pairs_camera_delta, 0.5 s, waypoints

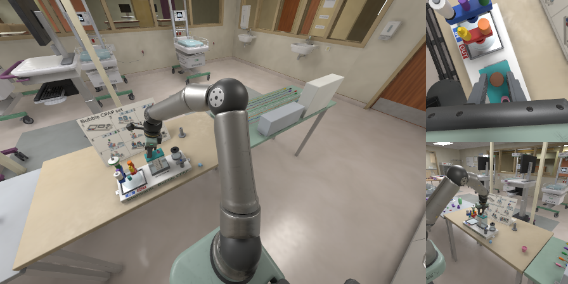R -320 54 712, -35 74 57, -30 -67 69, 31. Base. Camera 705, 0 -72 -69

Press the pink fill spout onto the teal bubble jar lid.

position x=+8 y=-15 z=-10 rotation rx=-0.2 ry=+1.0 rz=+0.4 grip=-1 | base forward=+0 left=+0 turn_left=+0.0
